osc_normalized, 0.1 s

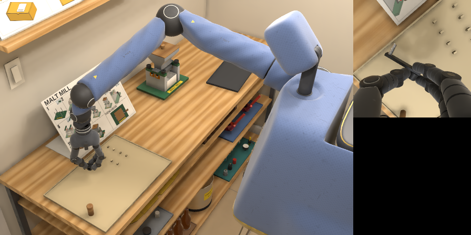R 782 182 84, 1 0 -100, -68 -74 -1, 6, tips 0 -15 176, 15 10 176, -15 18 178. Base. Camera -146 1031 1297, 41 -67 -63, -85 -53 1

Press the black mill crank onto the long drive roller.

[-0.011, -0.177, 0.029, -0.002, -0.001, -0.018, 1.00, 0.000, 0.006, -0.003, 0.000, -0.011, -0.007, 0.000, -0.006, -0.003, 0.000, 0.000, 0.000]
